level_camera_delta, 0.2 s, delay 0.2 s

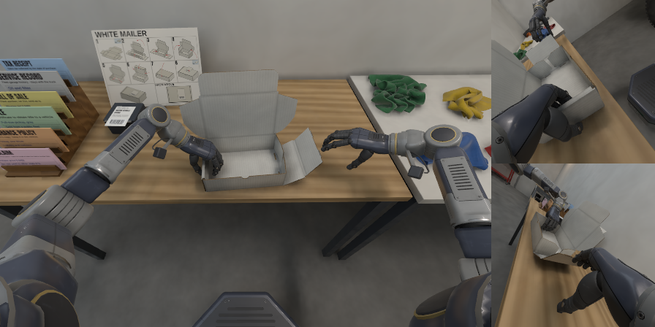R 287 503 423, -40 90 19, -80 -44 40, 88, tips 15 -4 125, 22 99 126, 4 98 125, -12 98 121, -27 96 107. L -128 575 418, 4 99 -12, -100 3 -4, 28, tips 15 -25 124, 21 -68 125, 4 -69 125, -13 -69 121, -28 -71 109. Base. Head 0 52. Camera 1375, 0 79 62, 100 0 0

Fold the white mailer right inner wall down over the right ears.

R460517503502481504500t500500500i500500500m500500500r500500500l499503499 L499500501500500500501t500500500i500501500m500500499r500500500l500500500 B500500500
